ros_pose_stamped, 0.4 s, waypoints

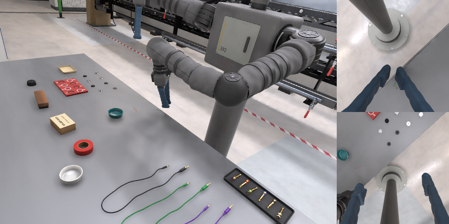R 386 -325 284, 0 0 -100, -47 -88 0, 124. L 356 -83 39, -25 6 -97, 75 65 -15, 12. Camera 916 579 524, -56 -64 -52, -80 59 14
right_pose: {position: {x: 0.3857, y: -0.3247, z: 0.2840}, orientation: {x: -0.971, y: 0.240, z: -0.002, w: 0.001}}
right_gripper: {position: 0.1240}
left_pose: {position: {x: 0.3562, y: -0.0828, z: 0.0386}, orientation: {x: -0.418, y: -0.899, z: 0.026, w: 0.126}}
left_gripper: {position: 0.0120}

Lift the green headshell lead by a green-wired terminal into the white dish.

right_pose: {position: {x: 0.3859, y: -0.3247, z: 0.2840}, orientation: {x: -0.971, y: 0.240, z: -0.002, w: 0.001}}
left_pose: {position: {x: 0.3684, y: -0.0774, z: 0.0385}, orientation: {x: -0.763, y: -0.642, z: 0.040, w: 0.062}}
